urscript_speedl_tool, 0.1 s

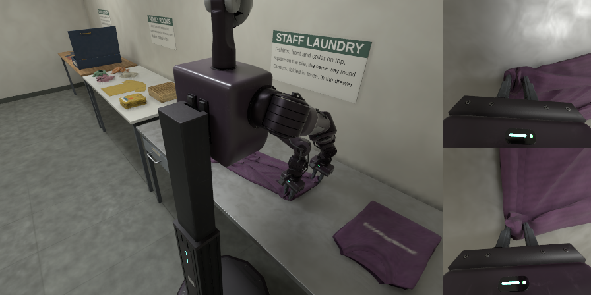R 469 873 1035, -6 99 13, -65 -14 75, 27. L 296 870 921, -6 99 13, -54 -14 83, 25. Base. Camera 1693, -2 54 84, 100 4 0

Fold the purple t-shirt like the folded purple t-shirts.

speedl(in_tool([0.000, 0.000, 0.000, 0.00, 0.00, 0.00]), a=5) # right
rq_move(206) # right
speedl(in_tool([0.000, 0.000, 0.000, 0.00, 0.00, 0.00]), a=5) # left
rq_move(205) # left
set_base([0.000, 0.000, 0.00])
